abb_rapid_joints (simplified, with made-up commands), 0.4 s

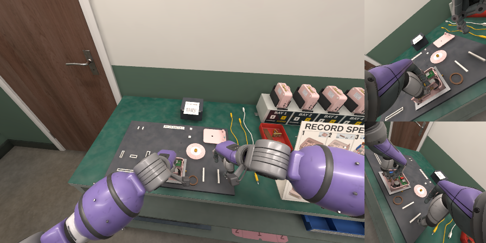R joints 60 53 -77 125 29 -61 52, 388 -103 135, 1 0 -100, 89 45 0, 26, tips 15 18 125, 15 75 125, 6 44 74, -10 40 66. L joints 22 25 -44 117 -1 -81 47, 387 73 75, 0 0 -100, -100 4 0, 0, tips 15 -40 124, 23 -53 125, 5 -52 126, -10 -43 56. Torso joints 523. Base. Head 5 45. Camera 104 7 622, 71 6 -70, 8 -100 0
T_ROB_R: MoveAbsJ [59.7,52.9,-77.4,125.1,29.2,-61.1,51.8], v10, fine, tool0;
T_ROB_R: g_MoveTo 26.4;
T_ROB_R: Set_thumb [15.1,18.2,124.6];
T_ROB_R: Set_index [15.1,75.2,125.0];
T_ROB_R: Set_middle [6.4,43.9,73.9];
T_ROB_R: Set_ring [-9.9,40.2,65.8];
T_ROB_L: MoveAbsJ [22.1,24.8,-43.6,117.4,-1.0,-80.9,47.2], v10, fine, tool0;
T_ROB_L: g_MoveTo 0.0;
T_ROB_L: Set_thumb [14.9,-39.6,124.1];
T_ROB_L: Set_index [23.1,-53.4,124.6];
T_ROB_L: Set_middle [5.4,-51.9,125.6];
T_ROB_L: Set_ring [-10.1,-43.2,56.1];
Set_torso [523.5];
Set_base [0.0,0.0,0.0];
Set_head [4.6,44.8];

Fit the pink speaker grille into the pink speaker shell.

T_ROB_R: MoveAbsJ [59.7,53.0,-77.4,125.1,29.3,-61.1,51.7], v10, fine, tool0;
T_ROB_R: g_MoveTo 26.9;
T_ROB_R: Set_thumb [15.2,17.7,124.8];
T_ROB_R: Set_index [15.1,75.1,125.0];
T_ROB_R: Set_middle [5.7,44.1,73.4];
T_ROB_R: Set_ring [-9.9,40.3,65.1];
T_ROB_L: MoveAbsJ [21.4,26.9,-44.9,117.2,-1.4,-75.6,44.9], v30, fine, tool0;
T_ROB_L: g_MoveTo 0.2;
T_ROB_L: Set_thumb [15.4,-54.5,118.7];
T_ROB_L: Set_index [22.0,-47.8,122.3];
T_ROB_L: Set_middle [5.4,-43.0,121.0];
T_ROB_L: Set_ring [-10.1,-43.3,56.1];
Set_base [0.0,-0.2,0.0];
